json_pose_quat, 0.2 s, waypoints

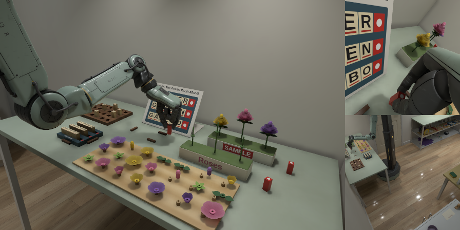R 540 254 69, 5 -1 -100, 91 -42 4, 2, tips 19 41 148, 21 70 150, 8 54 76, -13 51 67. Camera 351 -544 445, 22 90 -38, 97 -23 3
{"arm": {"position": [0.540, 0.254, 0.069], "rotation": [0.015, 0.842, 0.539, 0.018], "gripper": 0.002, "thumb": [0.019, 0.041, 0.148], "index": [0.021, 0.070, 0.150], "middle": [0.008, 0.054, 0.076], "ring": [-0.013, 0.051, 0.067]}}

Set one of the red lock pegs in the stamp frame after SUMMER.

{"arm": {"position": [0.489, 0.278, 0.072], "rotation": [0.007, 0.786, 0.617, 0.017], "gripper": 0.000, "thumb": [0.021, 0.055, 0.144], "index": [0.024, 0.056, 0.145], "middle": [0.008, 0.053, 0.077], "ring": [-0.013, 0.050, 0.068]}}
